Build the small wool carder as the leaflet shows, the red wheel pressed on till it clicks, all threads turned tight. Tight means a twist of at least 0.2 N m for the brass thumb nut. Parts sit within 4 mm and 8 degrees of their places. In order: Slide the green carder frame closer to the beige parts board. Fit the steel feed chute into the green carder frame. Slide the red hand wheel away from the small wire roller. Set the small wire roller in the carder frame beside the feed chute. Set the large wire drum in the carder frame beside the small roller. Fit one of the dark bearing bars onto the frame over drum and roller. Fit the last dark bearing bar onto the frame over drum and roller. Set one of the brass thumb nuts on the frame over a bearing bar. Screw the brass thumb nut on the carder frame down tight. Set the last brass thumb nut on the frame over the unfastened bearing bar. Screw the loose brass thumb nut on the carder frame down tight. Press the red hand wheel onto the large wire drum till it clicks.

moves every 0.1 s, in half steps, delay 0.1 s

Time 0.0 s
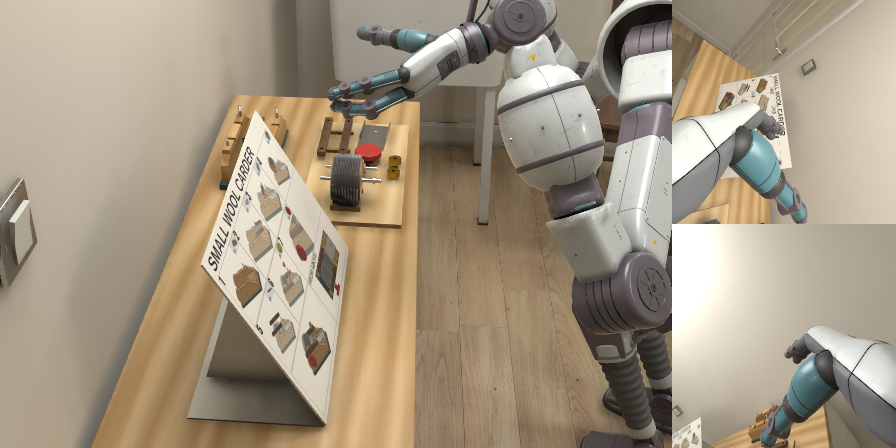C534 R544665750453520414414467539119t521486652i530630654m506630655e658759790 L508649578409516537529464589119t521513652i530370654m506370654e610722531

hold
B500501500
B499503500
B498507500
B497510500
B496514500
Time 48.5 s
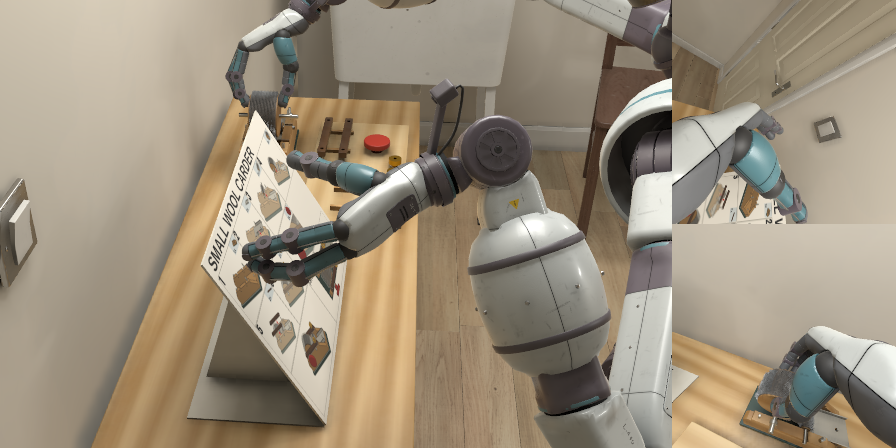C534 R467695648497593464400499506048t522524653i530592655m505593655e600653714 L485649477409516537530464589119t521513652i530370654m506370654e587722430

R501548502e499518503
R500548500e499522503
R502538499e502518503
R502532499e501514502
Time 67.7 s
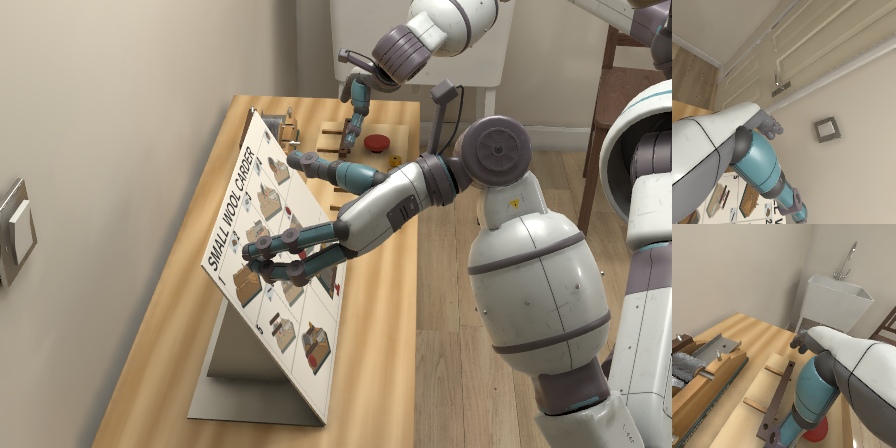C534 R507722674466594501500499600119t522464639i530651639m505652640e609651720 L485649477409516537530464589119t521513652i530370654m506370654e587722430

R490530499497502499500e488512493
R487534499e488510493
R490530499500500500500e488516493
R493520500e492510496
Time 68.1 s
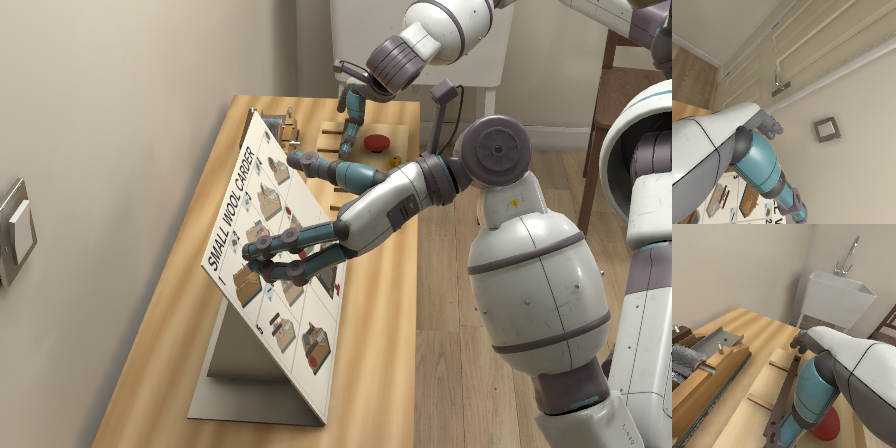C534 R505728674466594501501500600119t522464639i530651639m505652640e607653719 L485649477409516537530464589119t521513652i530370654m506370654e587722430

Re496506498
R499502498
hold
R500500500t500501500i500497502m500498501
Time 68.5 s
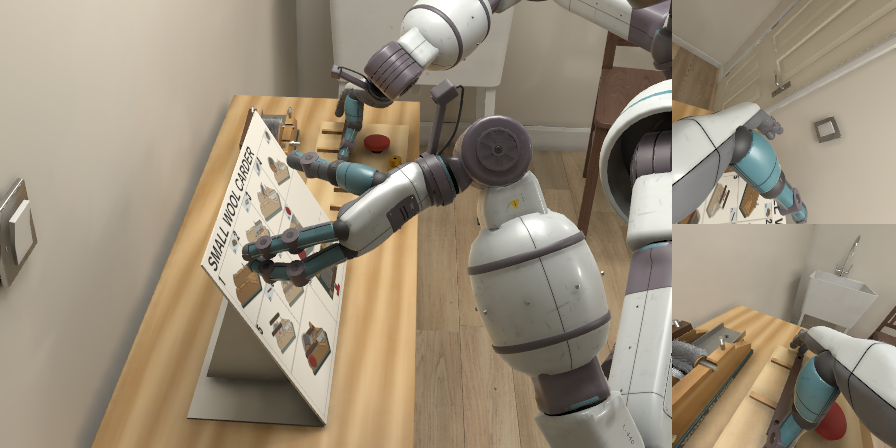C534 R504730674466594501501499600119t522464639i530651639m505652640e606655719 L485649477409516537530464589119t521513652i530370654m506370654e587722430

Rt500505503i500494505m500495505
Rt500508505m500492507
Rt500510506i500494504
Ri500493504m500494503
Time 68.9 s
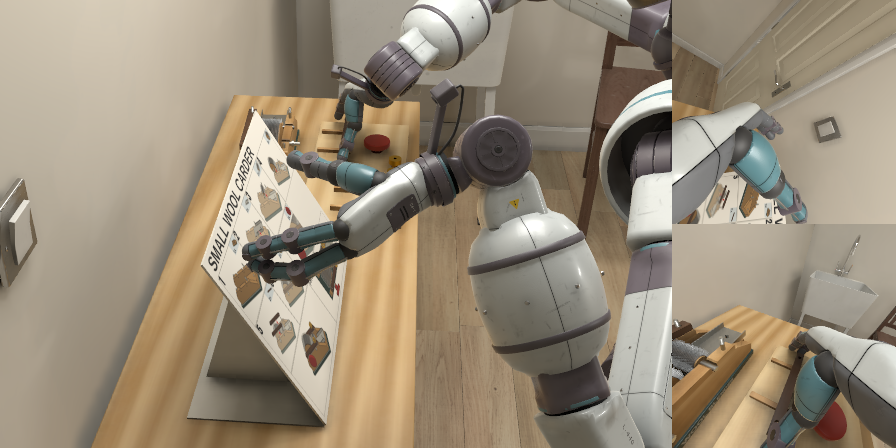C534 R504730674466594501501499600119t521470643i530646644m505647645e606655719 L485649477409516537530464589119t521513652i530370654m506370654e587722430

Rt500501501i500498501m500498500
Rt500498498i500496502m500495501
Rt500504501i500493502m500492501
Rt500511504i500487505m500489504
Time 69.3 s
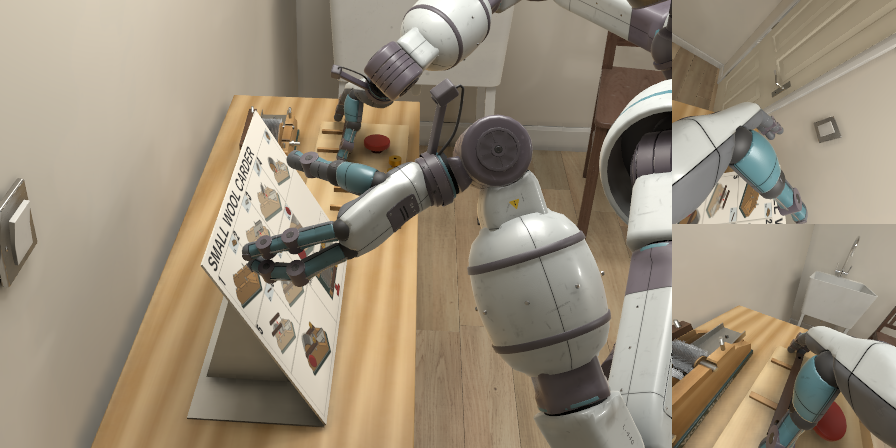C534 R504730674466594501501499600119t522473644i530641646m506646645e606655719 L485649477409516537530464589119t521513652i530370654m506370654e587722430

Rt500514505i500488505m500489505
hold
Rt500512503i500495502m500488504
Rt499513504i500491504m501480507
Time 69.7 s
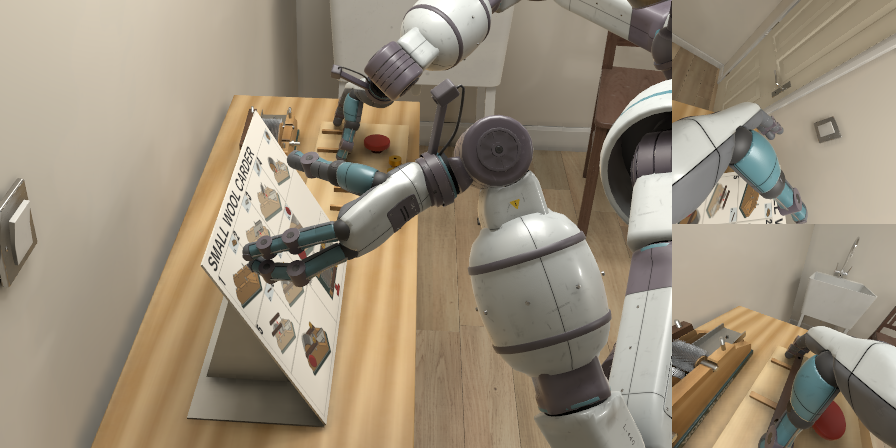C534 R504730674466594502501499600119t523478646i530627652m505645647e605655719 L485649477409516537530464589119t521513652i530370654m506370654e587722430

R499502503t498511504i500496503m501483507
R499494503t496504502i500501502m501484507
R496484501t496503501i500505499m501485505
R484466491t497502501i500505499m501486504
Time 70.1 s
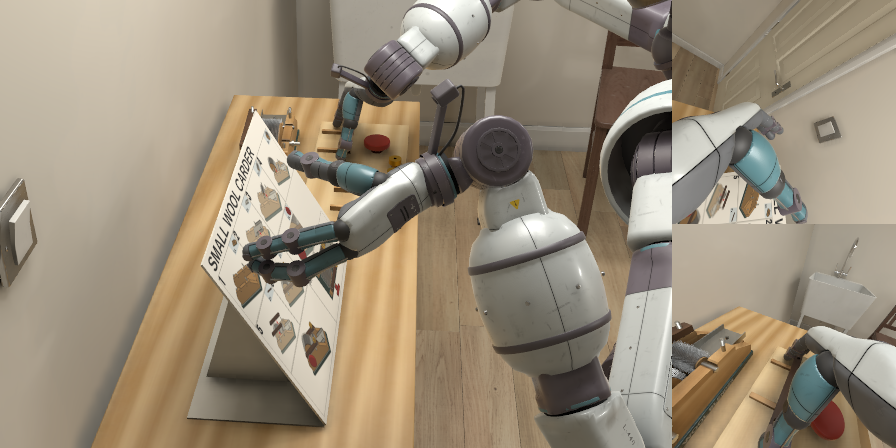C534 R504729674466594502501499600119t522478647i530625655m505645650e605654719 L485649477409516537530464589119t521513652i530370654m506370654e587722430

R471450481500498500500t498502500e479474480
R453444469i500505498m501487503e466464467
R436444459503496501500m501488503
R427446452t499503501i500503499
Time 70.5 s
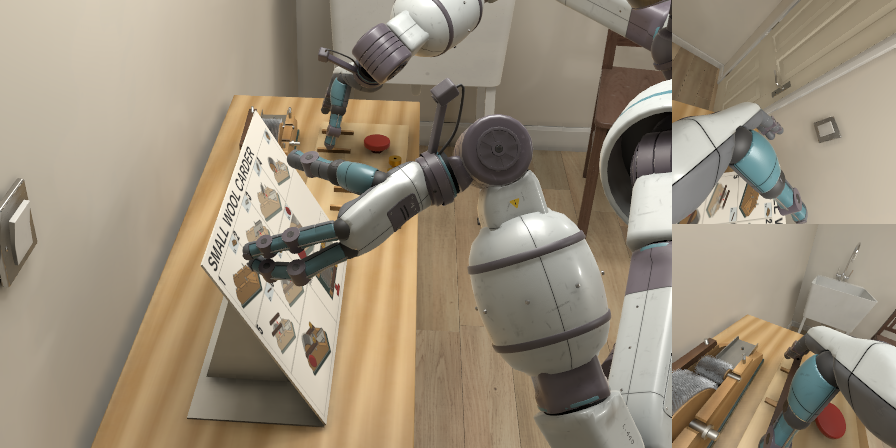C534 R497718669466594501500499600119t522476646i530627654m506644650e601650715 L485649477409516537529464589119t521513652i530370654m506370654e587722430

R424448452503498501500t499502501e444476441
R428450454504496502500m500489503e448474441
R436452459e457478447
R453464469501498502500e469488461
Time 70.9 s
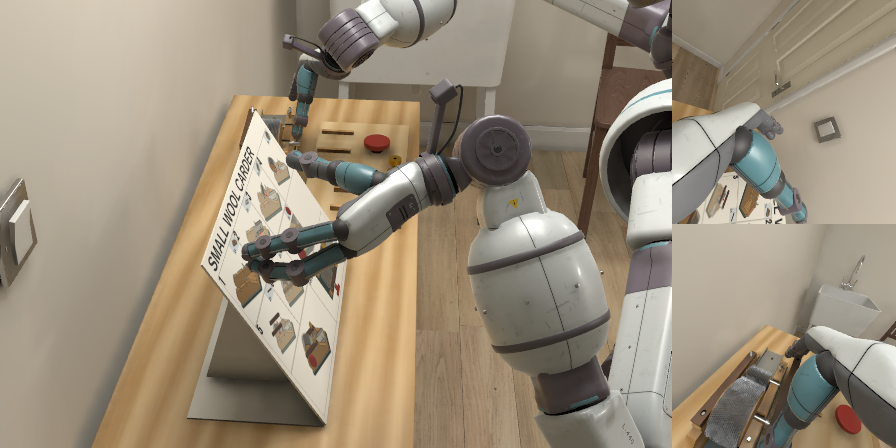C534 R481707659466594502497496600119t522475646i530631653m506643651e589644702 L485649477409516537529464589119t521513652i530370654m506370654e587722430

R469476480501498502500e479492473
R484490491e491494487
hold
hold
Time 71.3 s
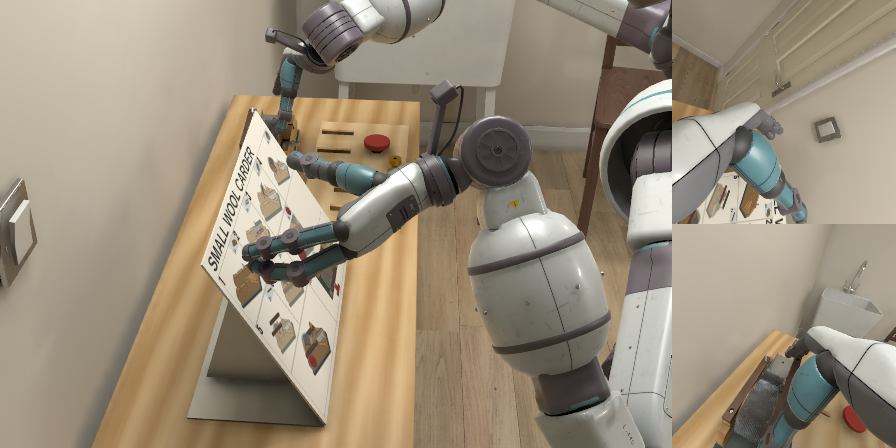C534 R475703655466594503497496600119t522475646i530631653m505643651e584642696 L485649477409516537530464589119t521513652i530370654m506370654e587722430

hold
R503500501501500504500
R503504501502500506500
R504512499502500506500
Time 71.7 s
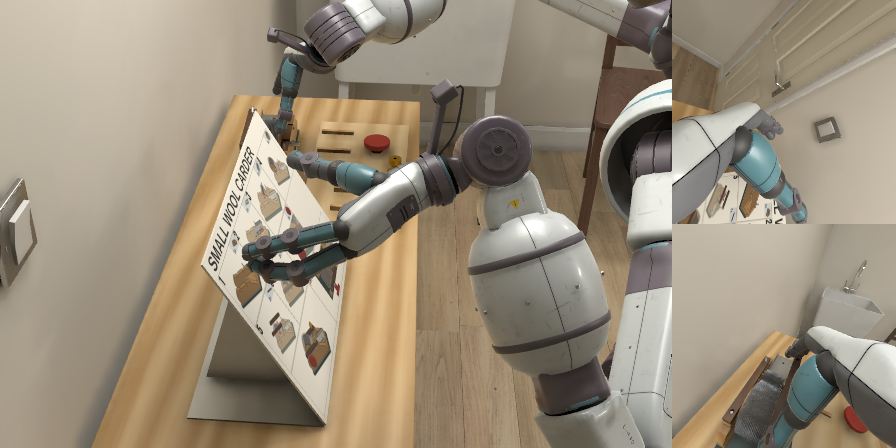C534 R475703655464593503497495600119t522475646i530631653m505643651e585642696 L485649477409516537530464589119t521513652i530370654m506370654e587722430

R504518499500502507500
R503520501
R500518500
R500512500
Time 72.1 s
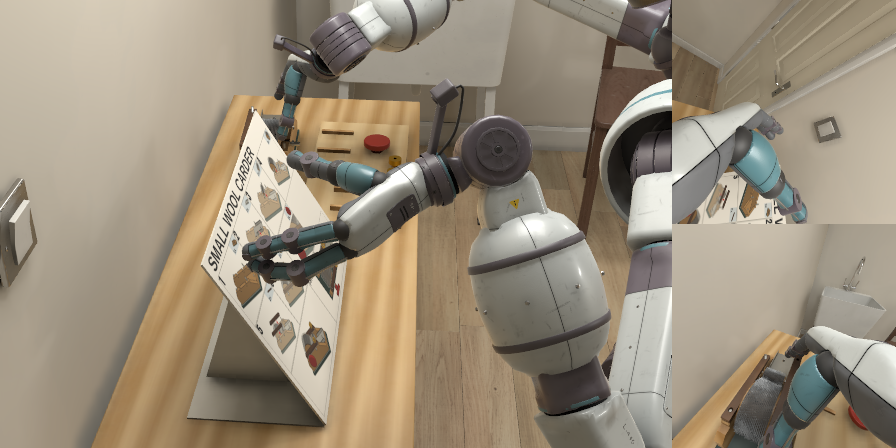C534 R476706655460592504498495600119t522475646i530631653m505643651e585644698 L485649477409516537530464589119t521513652i530370654m506370654e587722430

R500504500
hold
hold
R500502500
R500506500502500499500
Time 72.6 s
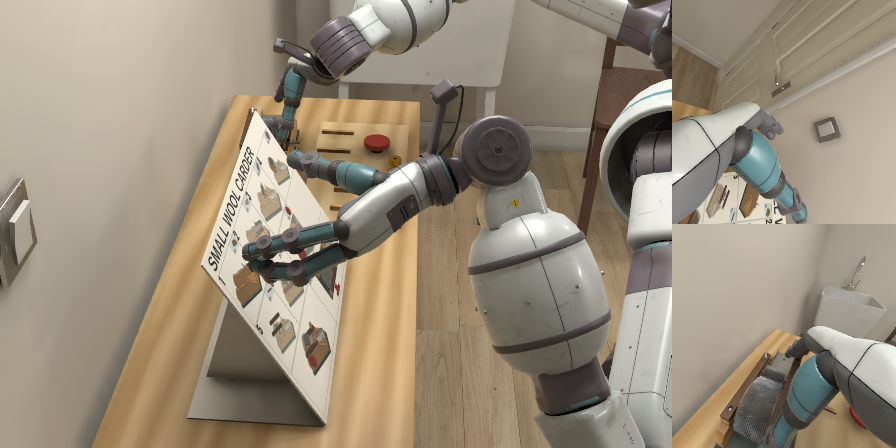C534 R476707655460592504498495600119t522475646i530631653m505643651e585645698 L485649477409516537530464589119t521513652i530370654m506370654e587722430

R499514498
R499520498
R500520500
R501516502e500500500
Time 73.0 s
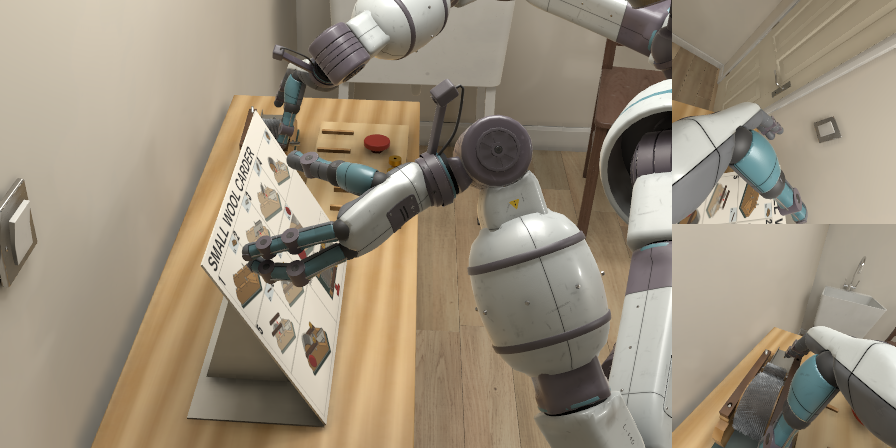C534 R476711655461592504498494600119t522475646i530631653m505643651e584647697 L485649477409516537530464589119t521513652i530370654m506370654e587722430

Re499498498
hold
R500500500499498498500
hold
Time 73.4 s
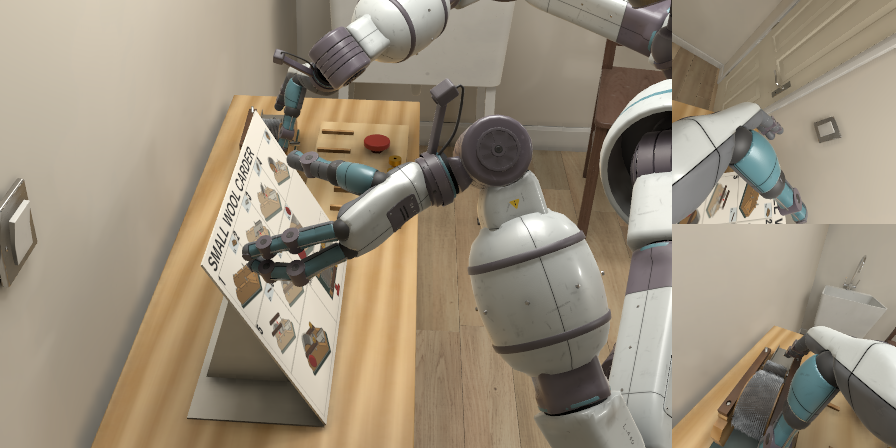C534 R476712655461592504497494600119t522475646i530631653m505643651e584647697 L485649477409516537530464589119t521513652i530370654m506370654e587722430

R500500500500500500500
hold
R500502500
R500504500
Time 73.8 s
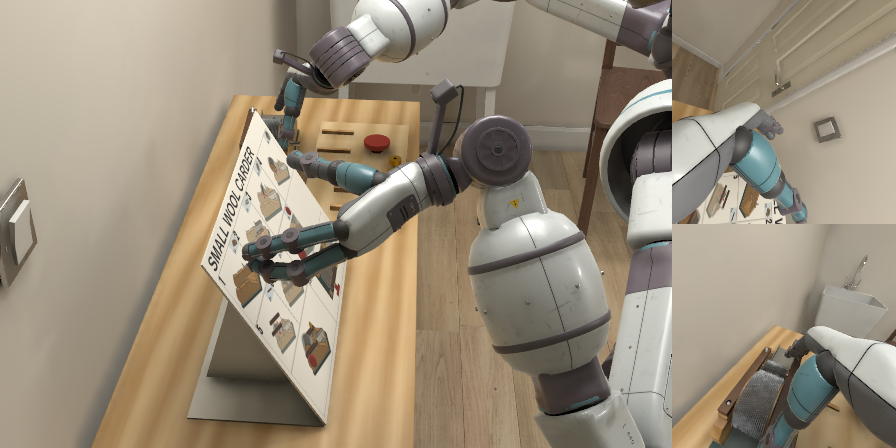C534 R476712655461592504497495600119t522475646i530631653m505643651e584647697 L485649477409516537530464589119t521513652i530370654m506370654e587722430

R500508500
R500510500500502500500
R500510500
R500506500
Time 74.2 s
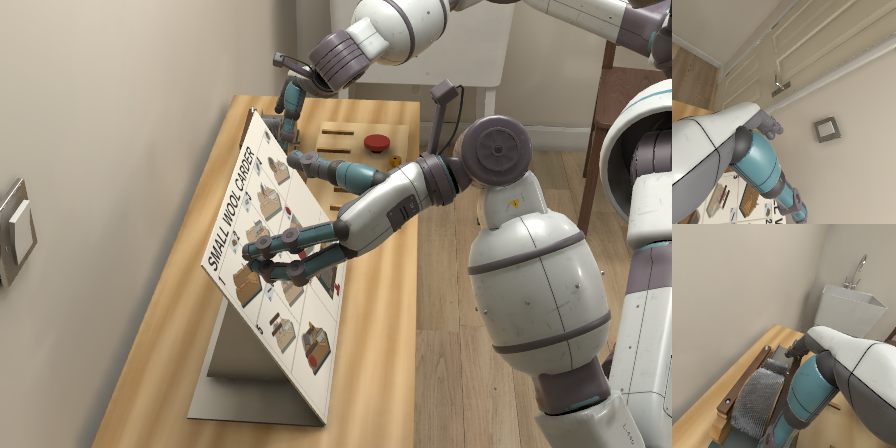C534 R476714655461592504498495600119t522475646i530631653m505643651e584648697 L485649477409516537530464589119t521513652i530370654m506370654e587722430

hold
hold
Rt500502501m500493502
Rt500501500m500498501
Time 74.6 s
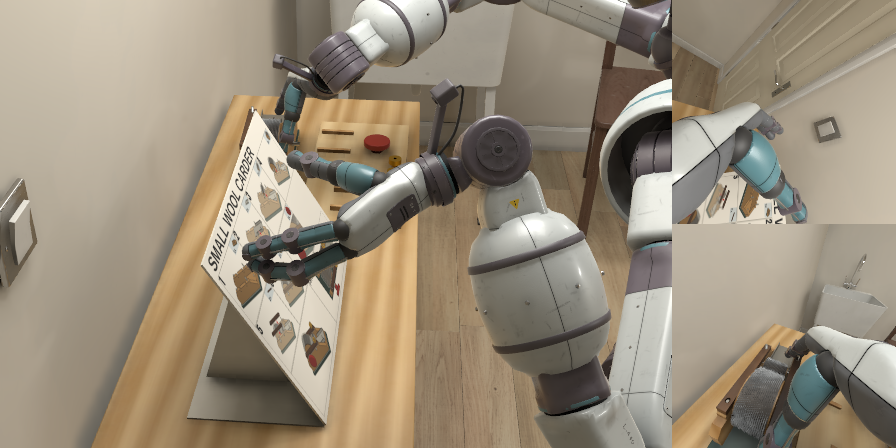C534 R476714655461592504498495600119t522475646i530631653m505643651e584649697 L485649477409516537530464589119t521513652i530370654m506370654e587722430

Rt500500499m500501500
Rt500499499i500501499m500500499
Ri500502499m500500499
Rt499498500m500501499
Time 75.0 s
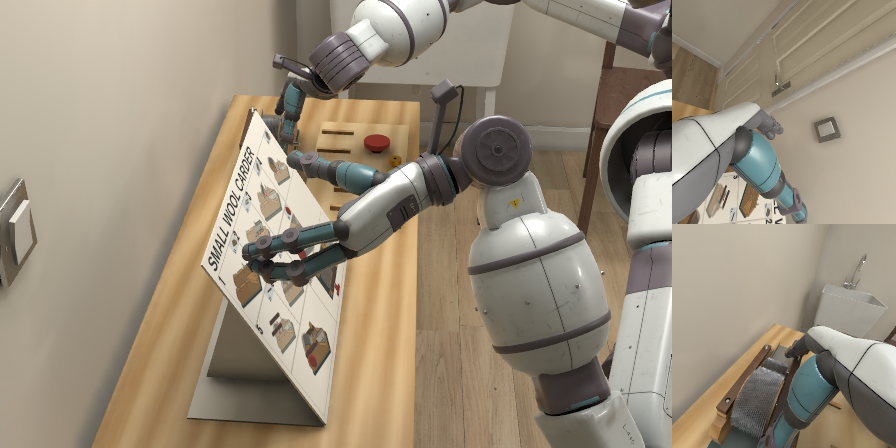C534 R476714655461592504498495600119t523474645i530629654m505644650e584649697 L485649477409516537530464589119t521513652i530370654m506370654e587722430

Rt500497498i500508497m500503498
Rt505493495i500511494m500505495
Rt499493495i500517490m500505493
Rt496492493i500515489m500505492
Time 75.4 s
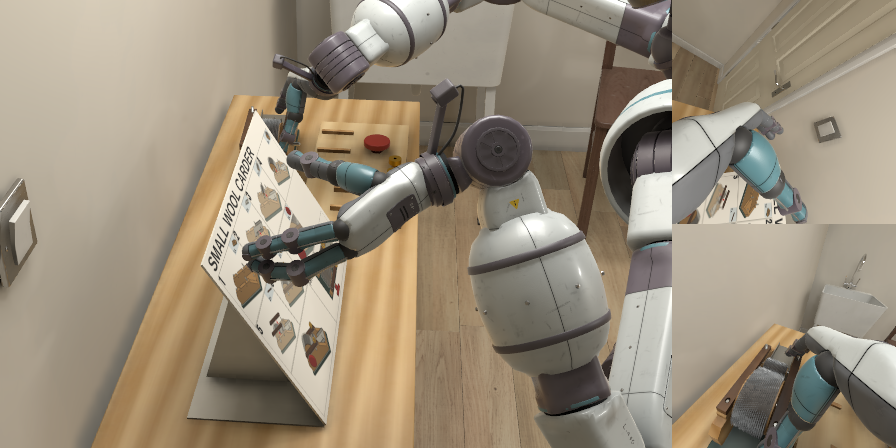C534 R476714655461592504498495600119t525469643i530635651m505648647e584649697 L485649477409516537530464589119t521513652i530370654m506370654e587722430

Rt497495496i500512490
Rt499498498i500507493
R500498500t501501501i500503497
R500488500t500502502m501499500
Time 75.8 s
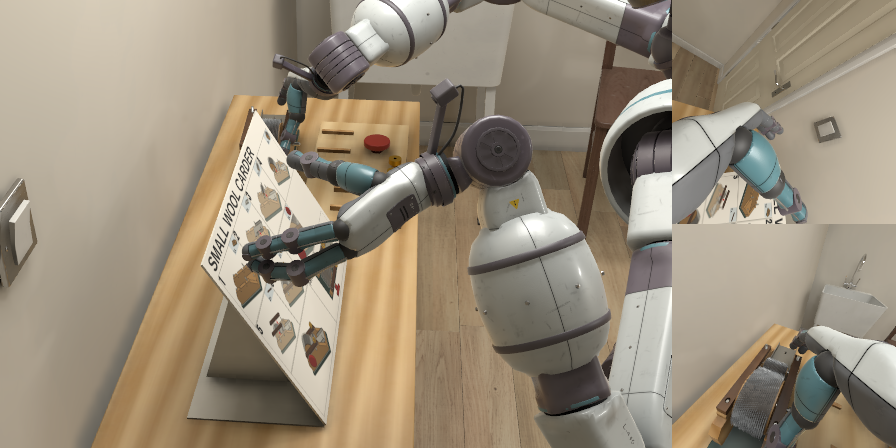C534 R476714655461592504498495600119t521463638i530650640m505652640e584649697 L485649477409516537530464589119t521513652i530370654m506370654e587722430

R500472500
R500450500e503470498
R500436500e508460497
R499442498
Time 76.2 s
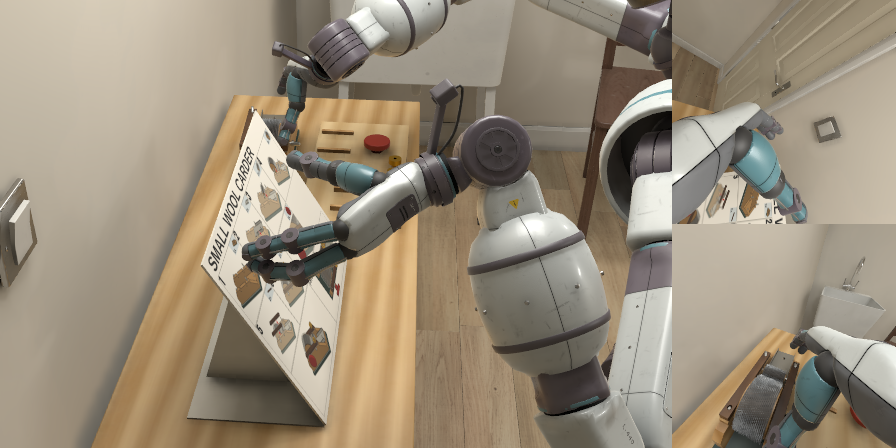C534 R476707656461592504498494600119t521465640i530650639m506651640e585646697 L485649477409516537530464589119t521513652i530370654m506370654e587722430

R500460500
R498484501
R498494501
hold
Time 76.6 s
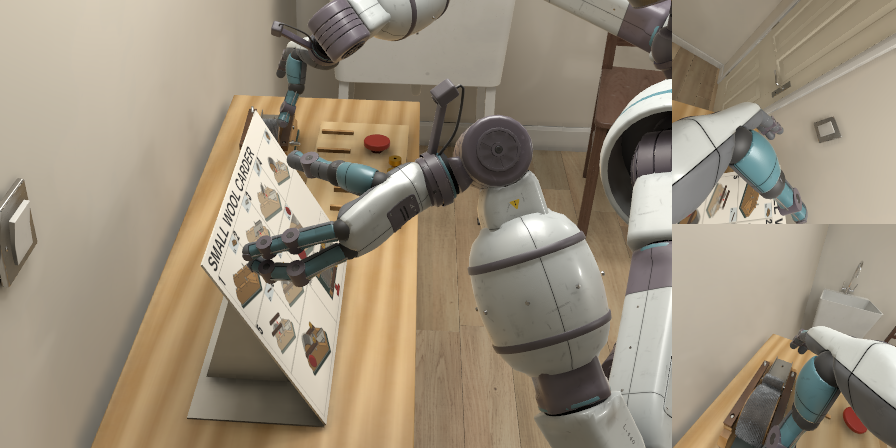C534 R476700655461592504498495600119t521465640i530650639m506651640e586641697 L485649477409516537530464589119t521513652i530370654m506370654e587722430

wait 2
Rt500502502i501497503m500499502
Rt502508506i502490508m501494505
Rt502514509i503487510m502487510
Rt499518510i503489509m503485511
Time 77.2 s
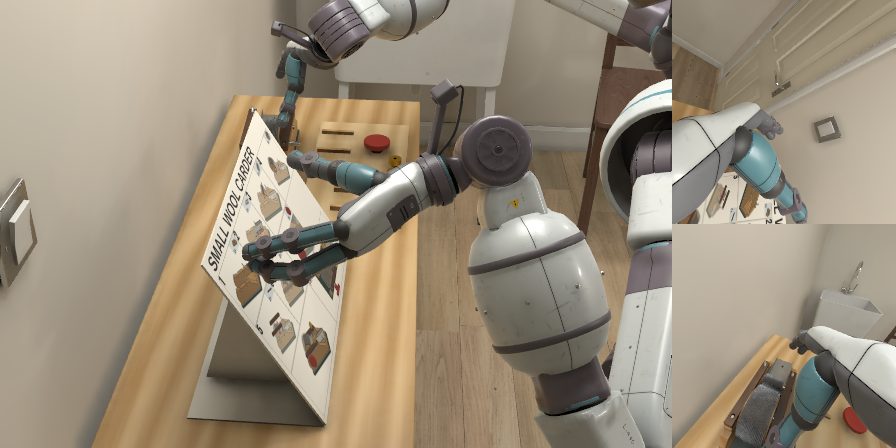C534 R476699655461592504498495600119t522467642i531647643m506649642e585641697 L485649477409516537530464589119t521513652i530370654m506370654e587722430

Rt501514507i502488507m502485509
Rt499508504i501491505
hold
hold
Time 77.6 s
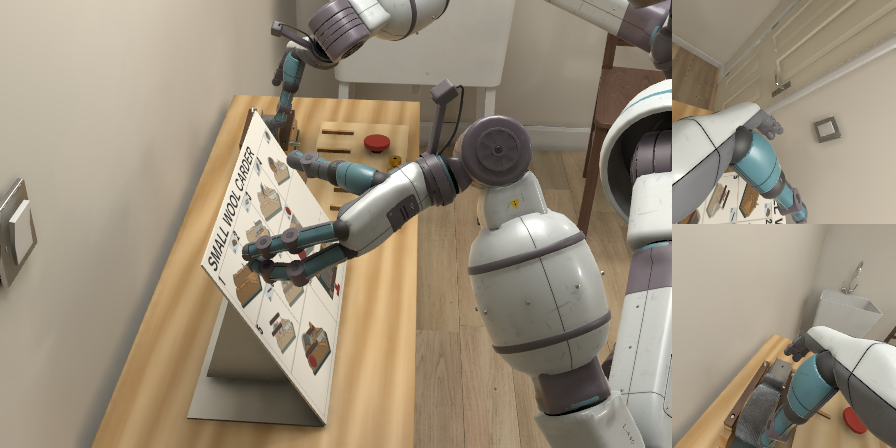C534 R476699655461592504498495600119t522485651i534633653m509632654e585641697 L485649477409516537530464589119t521513652i530370654m506370654e587722430

R506502501502494499500t499506501i500498500m500498500
R514506500502490496500t500510501i500496500m500494500
R523508499502482496500t500512501i500494500m500491500
R532510498504476495500t500511500i500494499m500489500e531492532
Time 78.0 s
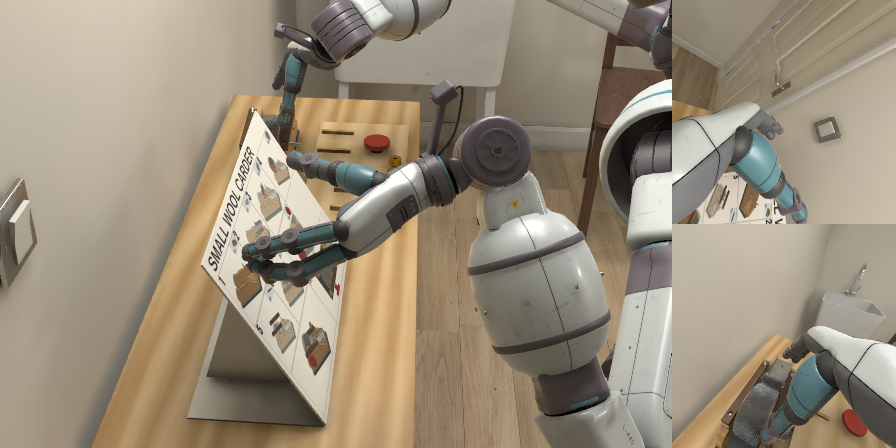C534 R477700655462592504494494600114t522491653i533624655m509628654e587641698 L485649477409516537530464589119t521513652i530370654m506370654e587722430

R539512500504472492500t500511500i500494498m500489500e536490536
R539514498504470492500t500511500i500493499m500489500e540490538
R540516499504468492500t500511500i501492500m500489500
R542516498506468491500t500511500i501490500m500489500
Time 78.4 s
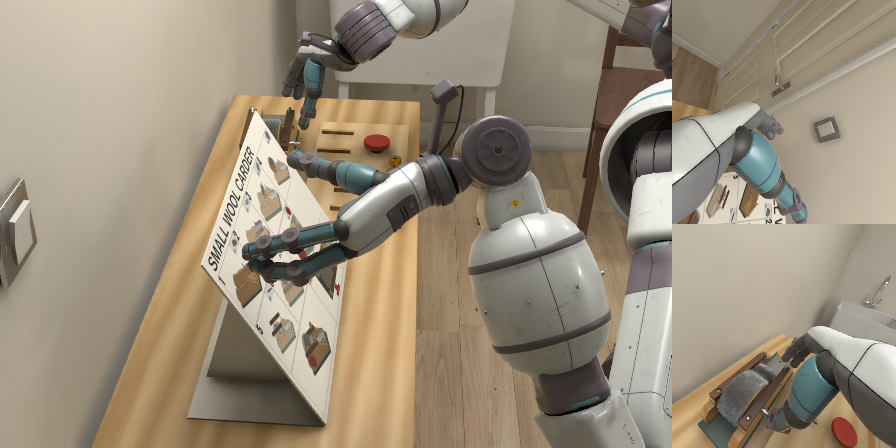C534 R485703655466594500474491596089t522505653i533616654m509614654e594639705 L485649477409516537530464589119t521513652i530370654m506370654e587722430

R542514498506468491500t500511500i500489500m500489500
R539514498504470492500t500511500i500489500m500489500
R539514498504470492500t500509500i500489500m500489500e542498534
R540514499504468492500t500508500i500489500m500489500e543496532
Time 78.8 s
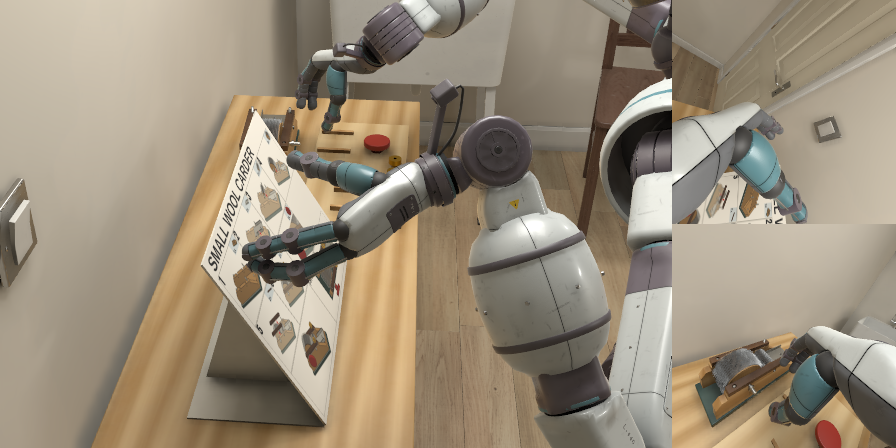C534 R494706654472596497452489587062t522519653i534603655m509600654e602639713 L485649477409516537530464589119t521513652i530370654m506370654e587722430

R540514499504468492500t500508500i500489500m500489500e541498528
R539514498504470492500t500507500i500490500m500495500e542500530
R541514497504470492500t500501500i500495500m500496500e541504528
R539514498504468492500t500502500i500497500e542502527
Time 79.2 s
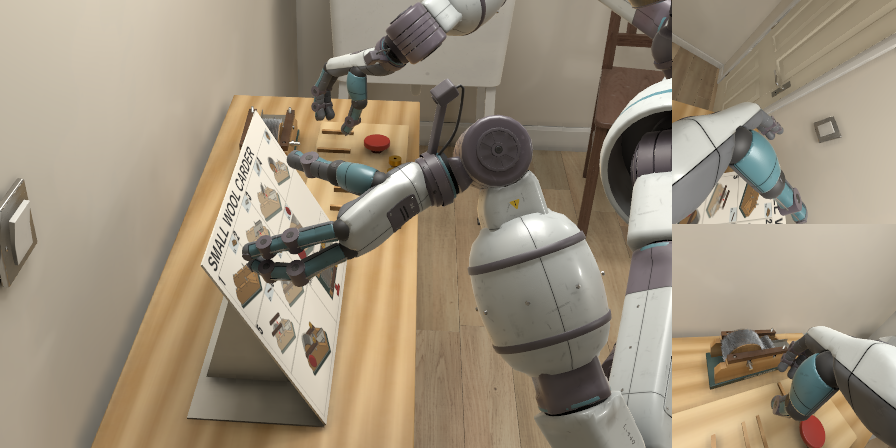C534 R503709653478597495432488573040t522528653i534589655m509588654e611639719 L485649477409516537530464589119t521513652i530370654m506370654e587722430

R539514498504468492500t500502500i500498500m500497500e540502524
R542514498504470492500t500499500i500499500m500499500e539502522
R542514498504470492500t500501500i500499500e542500523
R539514498504468492500
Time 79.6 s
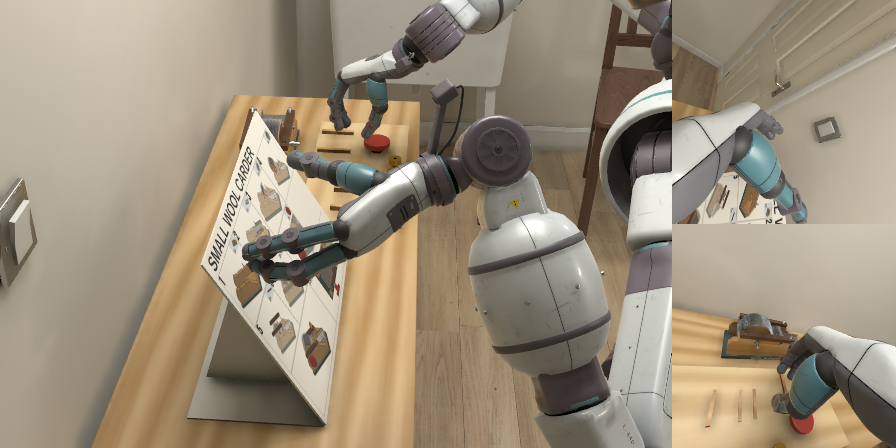C534 R512712653485599495417490554035t522530653i534586655m509585654e620639725 L485649477409516537530464589119t521513652i530370654m506370654e587722430

R539516498506468491500
R539514498506470491500
R541514497504470492500
R539514498504470492500e537496516
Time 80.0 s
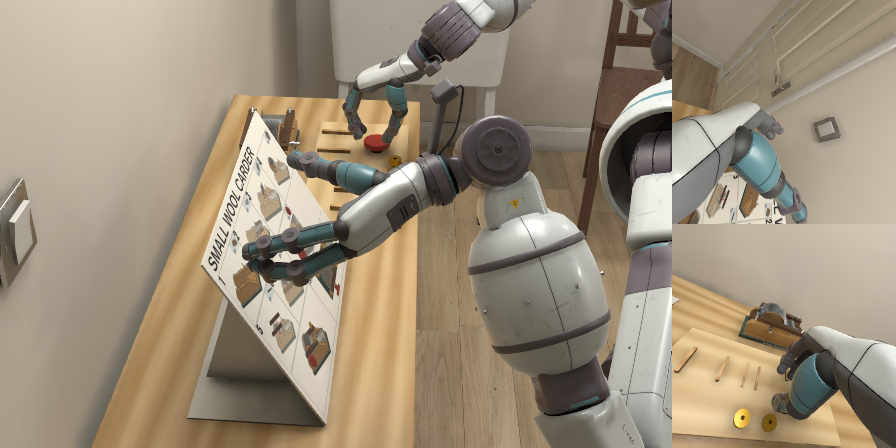C534 R521716652492600498406493533035t522530653i534585655m509586654e628640729 L485649477409516537530464589119t521513652i530370654m506370654e587722430

R538514496504470492500
R534512497504472492500
R527510497503480493500
R518506498501488494500
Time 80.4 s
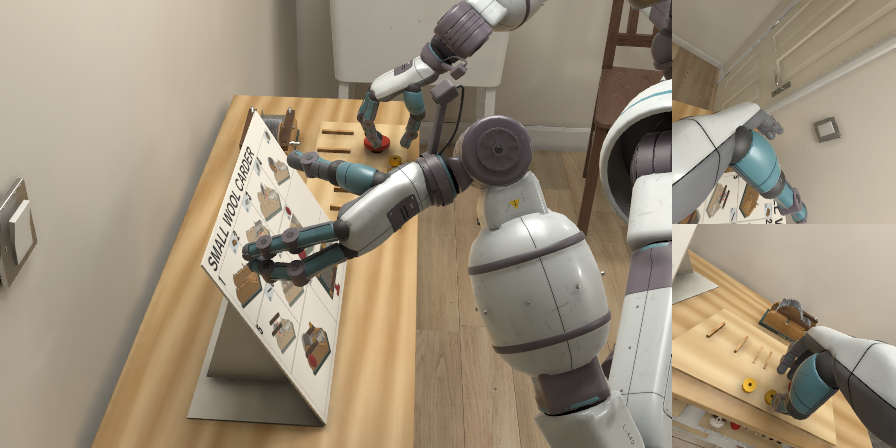C534 R529719651497600500401497511035t522530653i534585655m509586654e635640731 L485649477409516537530464589119t521513652i530370654m506370654e587722430

R507504500501494497500
hold
R500500500
hold
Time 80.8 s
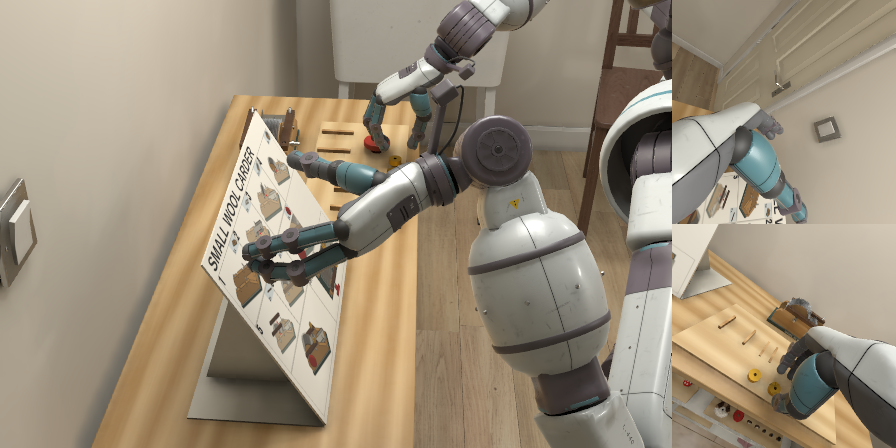C534 R532720651499600501400499506035t522530653i534585655m509586654e636640732 L485649477409516537530464589119t521513652i530370654m506370654e587722430

R500502500
R500510500498500501500
R500520500
R500532500e494516502
R499538498497500499500e494514502
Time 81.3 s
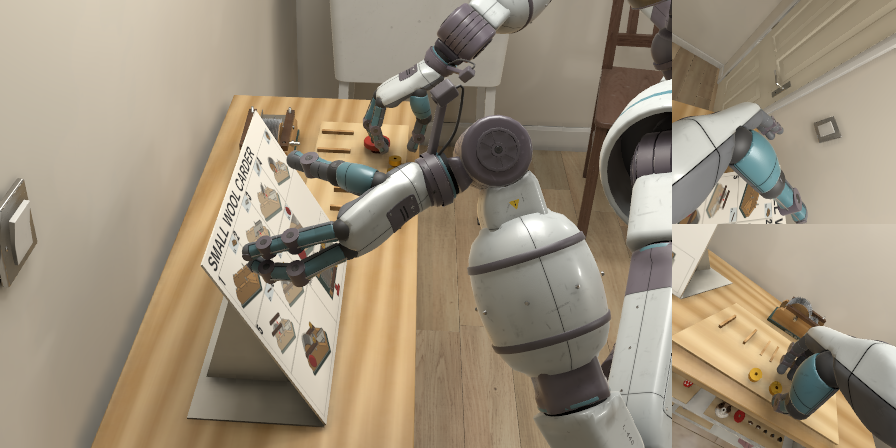C534 R532721651499600500400499506035t522530653i534585655m509586654e636642733 L485649477409516537530464589119t521513652i530370654m506370654e587722430

R499532498e493516500
R500522500500500500500
hold
hold
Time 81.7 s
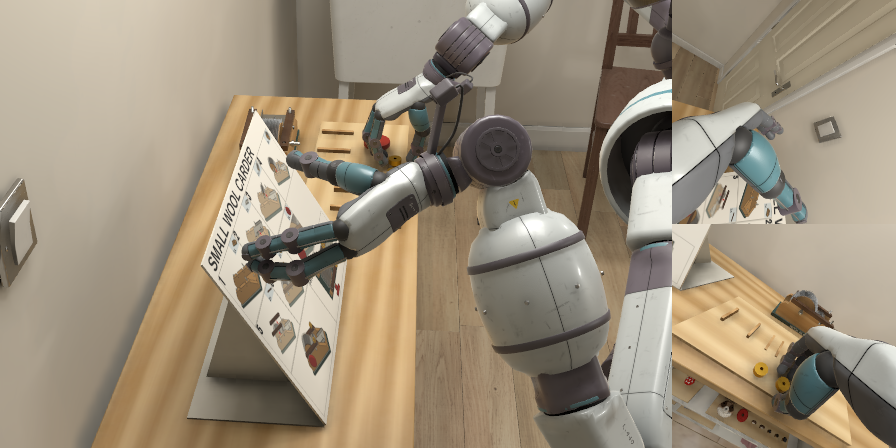C534 R532728651499600499400499506035t522530653i534585655m509586654e635645733 L485649477409516537530464589119t521513652i530370654m506370654e587722430

R500500500
Rt500503500i500497500m500497500
Rt500504500i500495500m500495500
Rt500504500i500495500
Rt499504500i500495500m500495500
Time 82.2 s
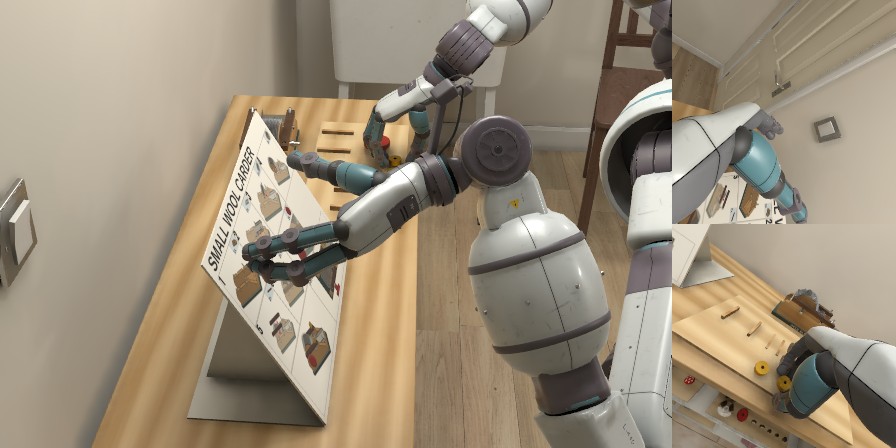C534 R532729651499600500400499506030t522532653i534583655m509583654e635645733 L485649477409516537530464589119t521513652i530370654m506370654e587722430

Rt499504500i500495500m500495500
Rt500504500i500495500m500495500
Rt500504500i500495500m500495500
Rt500501500i500495500m500495500
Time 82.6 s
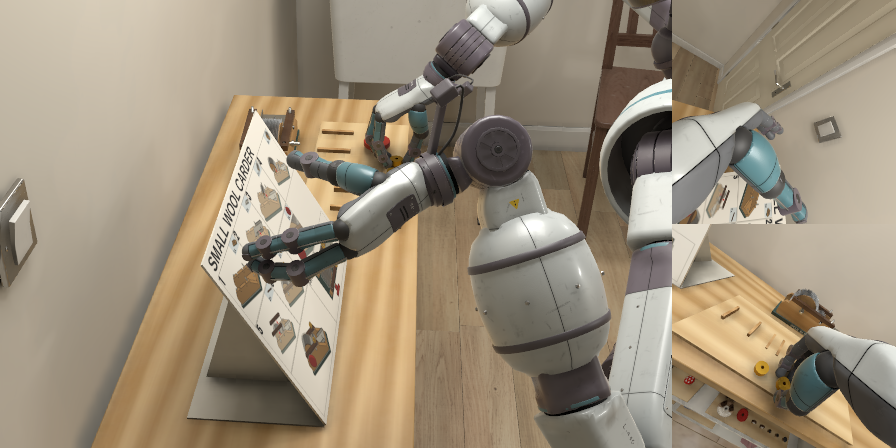C534 R532729651499600500400499506020t521537653i534577655m509577654e635645733 L485649477409516537530464589119t521513652i530370654m506370654e587722430

Rt500502499i500499499m500499499
Rt501507498i499498499m500498499
Rt501512497i499497498m500497498
Rt501512497i499495498m500496498
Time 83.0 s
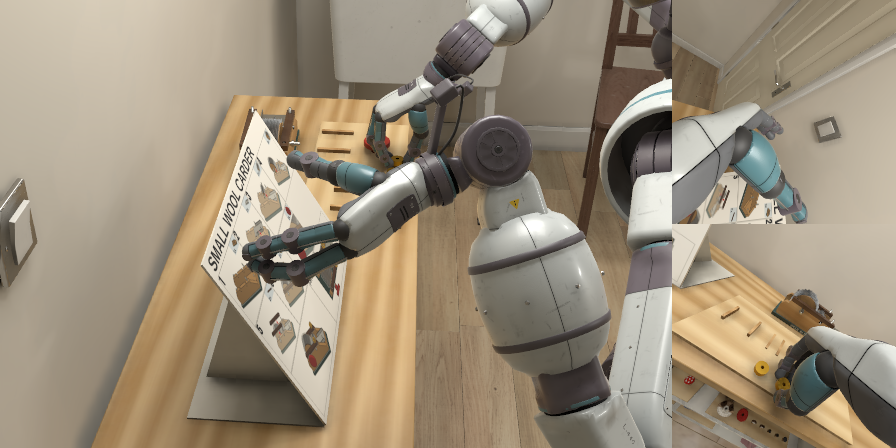C534 R532729651499600500400499506017t521537653i534575654m509575654e635645733 L485649477409516537530464589119t521513652i530370654m506370654e587722430

Ri499494498m500495498
hold
hold
R498490501
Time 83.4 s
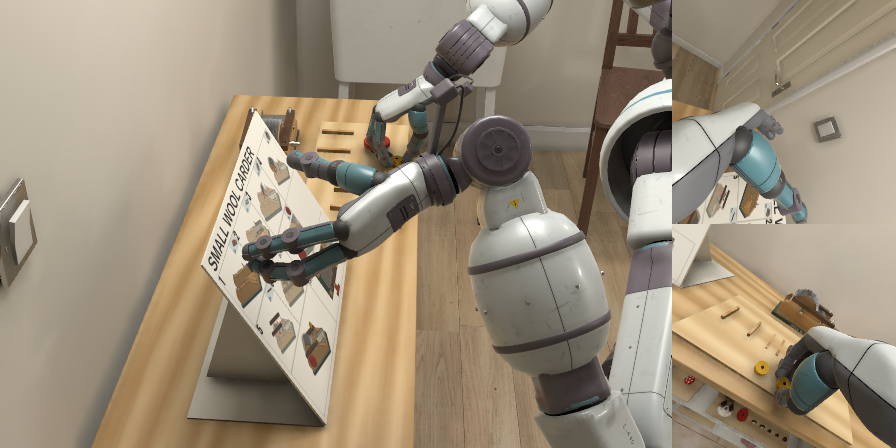C534 R532729651499600500400499506015t521539653i534575654m509575654e635645733 L485649477409516537530464589119t521513652i530370654m506370654e587722430

R497476502
R488458503500498500500
R477442506500496500500e503466493
R463428510500494500500e499454488
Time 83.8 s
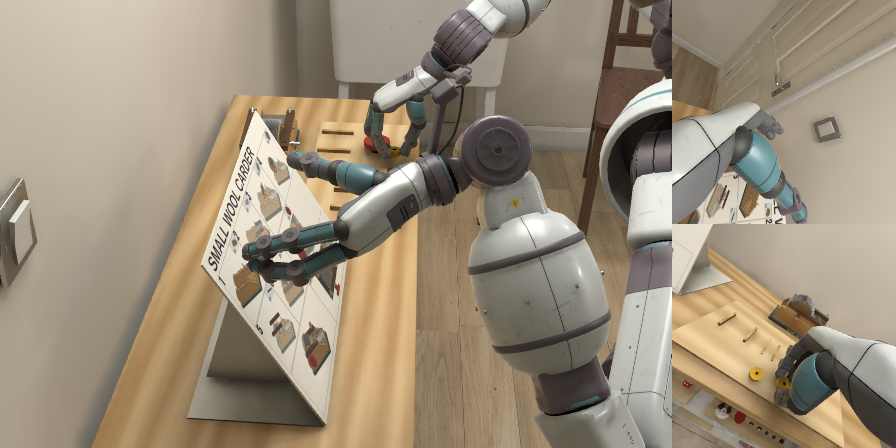C534 R530722652499600500400499505015t521539653i534575654m509575654e635643733 L485649477409516537530464589119t521513652i530370654m506370654e587722430

R450422515500492500500
R437428518500492500500
R428442522500492500500
R417462524500490500500e462486480
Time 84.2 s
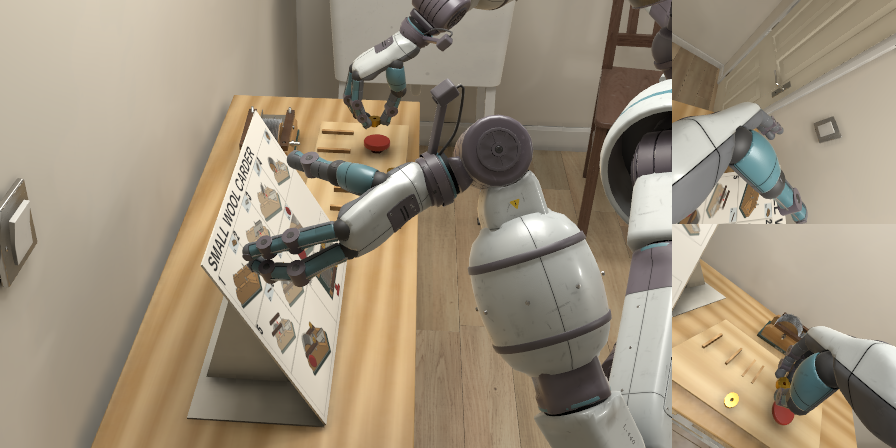C534 R518707655499600500400499499015t521539653i534575654m509575654e634635730 L485649477409516537530464589119t521513652i530370654m506370654e587722430

R409480525500490500500e454494478
R402492527501492502500e446508476
R401500528499492503500e444520477
R402502530499490503500e442520474
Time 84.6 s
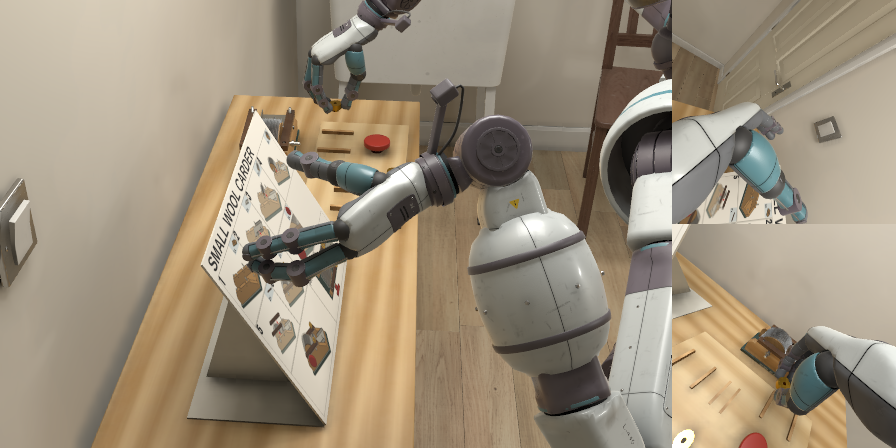C534 R499703661500600500400500492015t521539653i534575654m509575654e624634725 L485649477409516537529464589119t521513652i530370654m506370654e587722430

R402502530501490502500
R401500528501492502500
R401502528501492502500e434530462
R406502529501492502500e437526460
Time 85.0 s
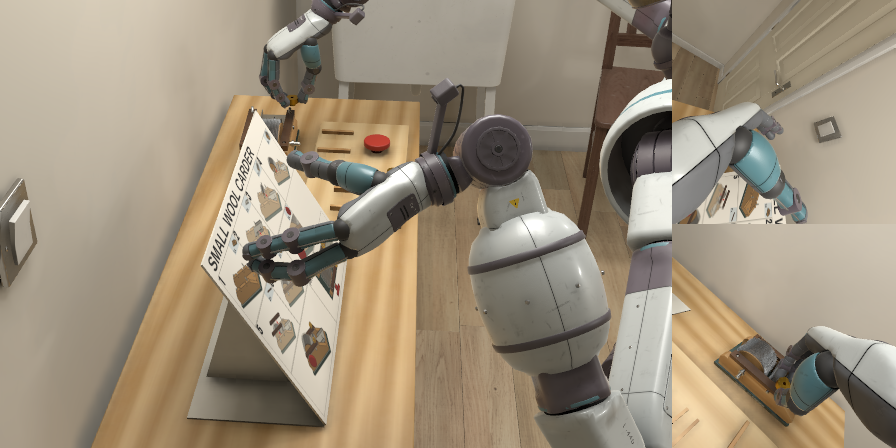C534 R477702667500600500401500485015t521539653i534575654m509575654e610639718 L485649477409516537529464589119t521513652i530370654m506370654e587722430

R414502526499492503500e440530461
R436502519
R460504512501498502500
R480500506
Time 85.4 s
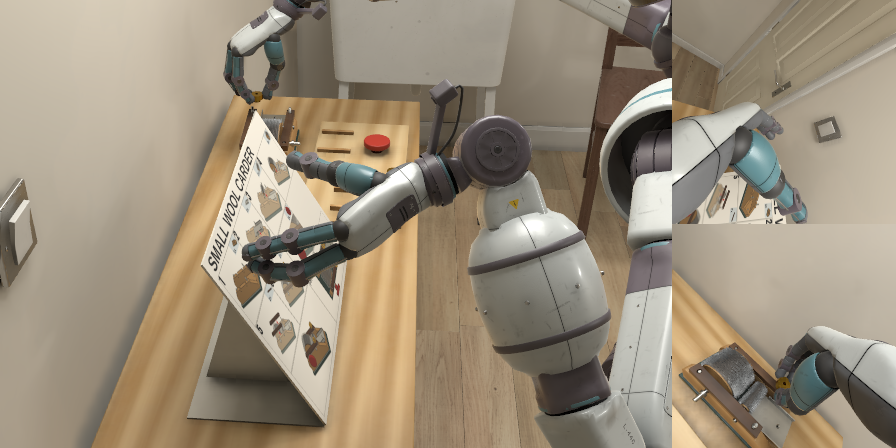C534 R461703672499600499402499480015t521539653i534575654m509575654e597645710 L485650477409516537529464589119t521513652i530370654m506370654e587722430

hold
R501500502501500502500
hold
hold
